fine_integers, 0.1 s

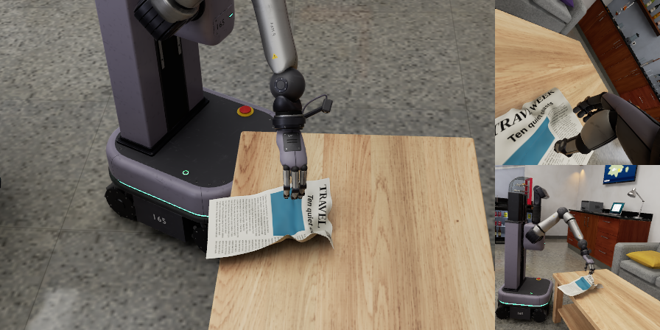R 505 -330 557, -4 -5 -100, 61 -79 1, 52, tips 13 4 105, 17 68 105, 4 69 106, -11 69 102. Camera 1108 -1379 1699, -42 61 -67, 85 53 -5
50500,-33011,55684,29447,9991,-889,5197,1284,399,10516,1737,6809,10544,364,6902,10562,-1073,6914,10239

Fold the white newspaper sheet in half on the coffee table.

53296,-33100,53562,29592,9613,-900,4411,1285,869,10440,1738,6584,10542,364,6659,10562,-1074,6586,10240
